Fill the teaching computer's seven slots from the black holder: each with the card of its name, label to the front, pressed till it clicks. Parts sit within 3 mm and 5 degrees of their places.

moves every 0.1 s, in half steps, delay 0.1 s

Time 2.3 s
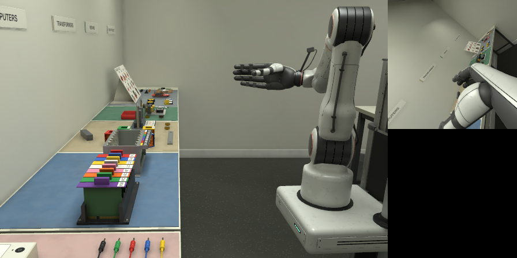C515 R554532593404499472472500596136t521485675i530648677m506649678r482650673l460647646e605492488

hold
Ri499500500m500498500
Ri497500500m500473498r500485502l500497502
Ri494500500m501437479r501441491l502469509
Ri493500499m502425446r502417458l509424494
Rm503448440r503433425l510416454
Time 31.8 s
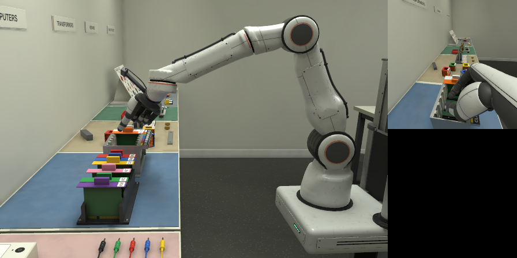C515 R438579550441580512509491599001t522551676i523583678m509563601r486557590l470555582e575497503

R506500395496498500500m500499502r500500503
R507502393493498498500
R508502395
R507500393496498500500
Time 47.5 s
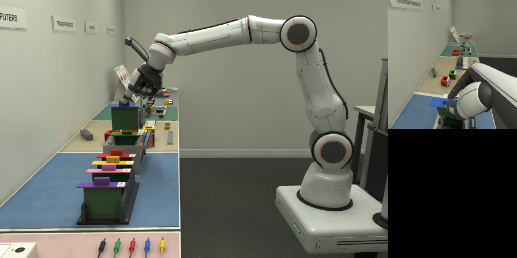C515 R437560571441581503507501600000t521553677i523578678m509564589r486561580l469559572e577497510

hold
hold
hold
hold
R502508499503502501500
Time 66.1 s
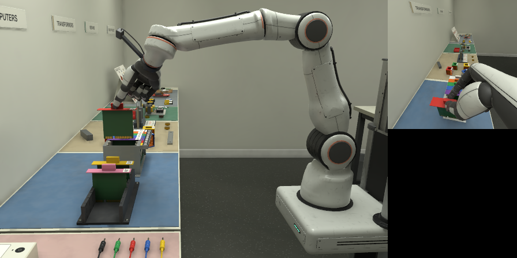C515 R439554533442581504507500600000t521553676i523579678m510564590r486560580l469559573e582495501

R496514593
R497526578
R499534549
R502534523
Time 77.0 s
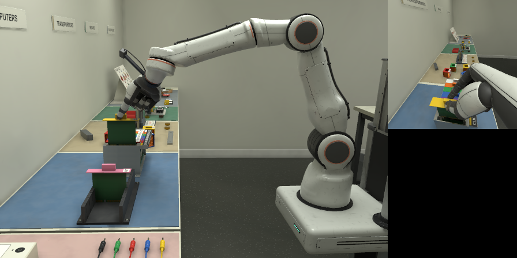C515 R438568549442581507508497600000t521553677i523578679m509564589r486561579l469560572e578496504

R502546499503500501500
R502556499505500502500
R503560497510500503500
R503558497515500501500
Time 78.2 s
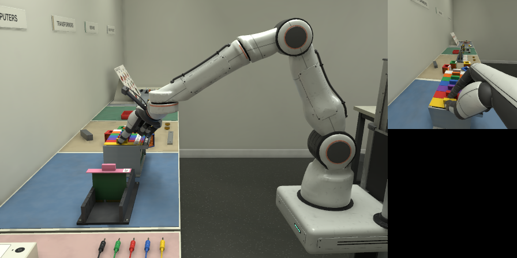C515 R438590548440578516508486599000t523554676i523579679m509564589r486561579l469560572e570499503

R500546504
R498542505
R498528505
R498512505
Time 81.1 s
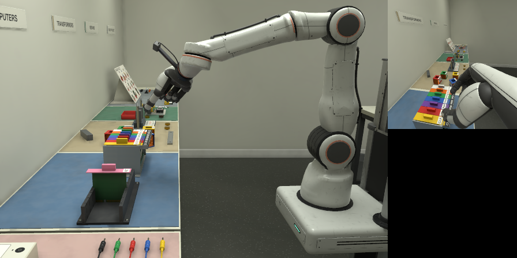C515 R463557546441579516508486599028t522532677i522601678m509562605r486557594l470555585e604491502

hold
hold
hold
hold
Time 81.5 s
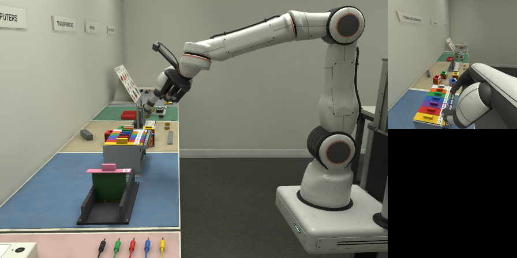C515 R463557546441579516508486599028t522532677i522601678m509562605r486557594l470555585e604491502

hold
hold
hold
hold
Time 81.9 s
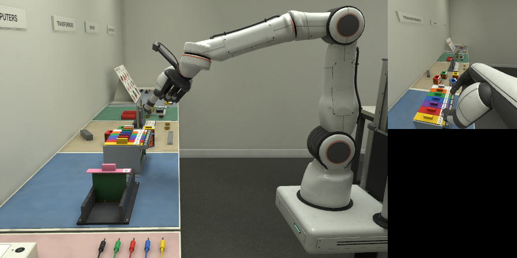C515 R463557546441579516508486599028t522532677i522601678m509562605r486557594l470555585e604491502

done
